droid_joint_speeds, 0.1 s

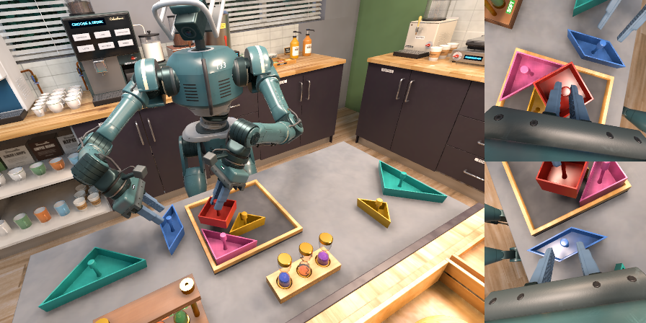R joints 55 38 -41 77 -93 93 -64, 539 -200 80, -1 54 -84, 100 3 1, 40. L joints 59 7 -45 76 -122 87 -23, 561 -37 98, 16 -48 -86, -94 -33 0, 15. Torso joints 359. Base. Camera 1091 -29 561, -83 12 -54, 19 98 -8

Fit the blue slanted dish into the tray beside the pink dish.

[-0.11, -0.01, -0.03, 0.06, -0.04, -0.11, 0.01, 0.64, -0.03, 0.00, -0.03, -0.06, -0.02, -0.07, -0.05, 1.00, 0.000, 0.000, 0.000, 0.00]
